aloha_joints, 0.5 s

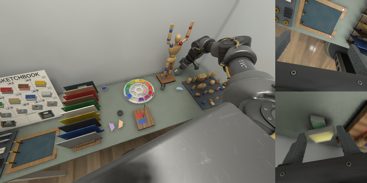R joints 84 56 -116 45 -47 28 62, 581 -633 43, 27 15 -95, -48 87 0, 57. L joints -29 136 22 111 -60 31 140, 456 440 310, 0 0 -100, 0 -100 0, 110. Torso joints 692. Base. Head -25 53. Camera 117 -31 640, 54 -25 -80, -42 -91 0
[-0.505, 2.375, 0.387, 1.939, -1.046, 0.534, 2.450, 1.00, 1.458, 0.975, -2.025, 0.789, -0.825, 0.493, 1.089, 0.52, 0.692, 0.000, 0.000, 0.000, -0.434, 0.927]

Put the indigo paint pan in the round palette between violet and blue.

[-0.505, 2.375, 0.387, 1.939, -1.046, 0.534, 2.450, 1.00, 1.476, 0.986, -2.022, 0.814, -0.840, 0.479, 1.089, 0.52, 0.692, 0.000, 0.000, 0.000, -0.433, 0.927]
